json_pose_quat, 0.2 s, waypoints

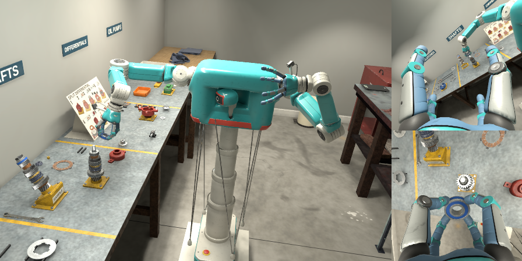R 415 -544 264, 21 -29 -93, -69 63 -35, 40, tips 0 -26 121, 27 0 121, 0 27 122, -26 0 121. L 413 115 567, 2 -99 -14, -99 -4 12, 126, tips 0 73 123, 73 0 123, 0 -73 123, -73 0 123. Base. Camera 1692 12 957, -90 -11 -43, -15 99 6
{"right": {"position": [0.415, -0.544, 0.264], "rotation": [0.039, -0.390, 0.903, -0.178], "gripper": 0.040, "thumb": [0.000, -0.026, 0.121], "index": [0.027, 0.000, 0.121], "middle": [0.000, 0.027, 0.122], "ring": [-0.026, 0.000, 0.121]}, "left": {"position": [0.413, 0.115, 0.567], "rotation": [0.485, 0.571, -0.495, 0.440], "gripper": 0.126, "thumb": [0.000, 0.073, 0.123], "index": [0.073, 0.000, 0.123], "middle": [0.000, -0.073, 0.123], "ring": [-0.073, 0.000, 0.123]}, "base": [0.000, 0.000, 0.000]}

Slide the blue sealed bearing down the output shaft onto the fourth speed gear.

{"right": {"position": [0.416, -0.544, 0.264], "rotation": [0.037, -0.390, 0.903, -0.178], "gripper": 0.025, "thumb": [0.000, 0.004, 0.102], "index": [-0.014, 0.000, 0.091], "middle": [0.000, -0.015, 0.091], "ring": [0.014, 0.000, 0.092]}, "left": {"position": [0.415, 0.116, 0.566], "rotation": [0.485, 0.572, -0.495, 0.439]}, "base": [-0.010, 0.000, 0.000]}
